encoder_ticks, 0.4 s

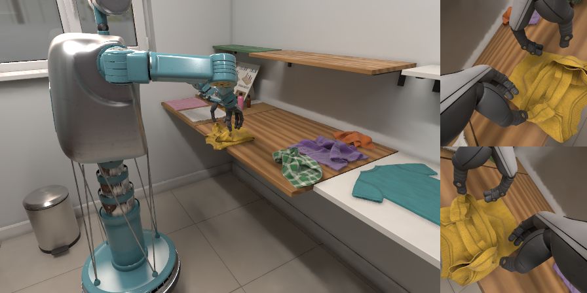R joints 94 22 -113 86 57 -44 62, 564 -66 865, -6 -3 -100, 92 37 -7, 36, tips 15 21 124, 21 72 126, 4 72 125. L joints 84 25 -99 86 52 -52 54, 563 68 865, -6 2 -100, -92 37 7, 36, tips 15 -21 124, 21 -72 125, 4 -72 125. Torso joints 313. Base. Camera -99 -1116 1328, 44 80 -41, 87 -50 -2
3114,2300,757,3026,2691,1543,2751,36,15,21,124,21,72,126,4,72,125,3006,2335,918,3031,2637,1456,2665,36,15,-21,124,21,-72,125,4,-72,125,313,0,0,2048

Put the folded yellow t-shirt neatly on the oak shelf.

3130,2250,744,2930,2854,1532,2624,36,15,21,124,21,73,125,4,73,125,3020,2288,923,2931,2761,1431,2557,37,16,-21,124,21,-73,125,4,-72,125,313,0,0,2048
